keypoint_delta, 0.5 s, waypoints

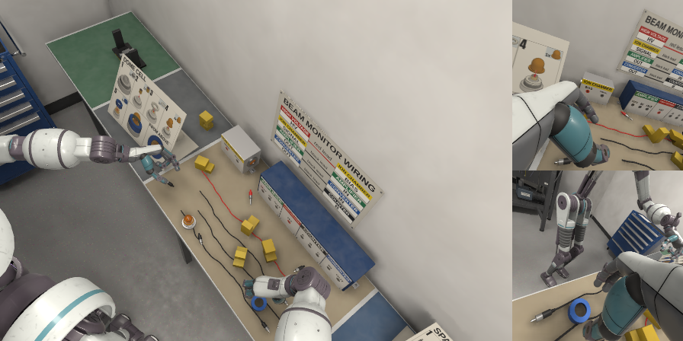R 132 1311 263, -1 100 0, -96 -1 27, 72, tips 22 12 154, 34 104 155, 9 104 155. L -228 1264 702, 63 63 -46, -59 0 -81, 29, tips 21 -24 153, 22 -92 155, 9 -54 92. Camera 2293, 7 86 50, 100 -8 0

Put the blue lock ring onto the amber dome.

R491581495496500501505500498t500500500i500500500m500500500 L500501500498499496503499503t500500500i500499500m500500500
